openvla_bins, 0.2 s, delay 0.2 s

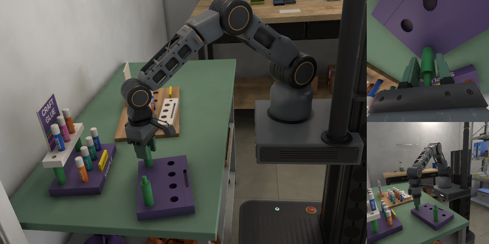R -110 86 1075, 10 87 49, -39 49 -78, 34. Base. Camera 678, -10 -86 -49

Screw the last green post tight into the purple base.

129 127 128 126 114 120 54 128 128 128
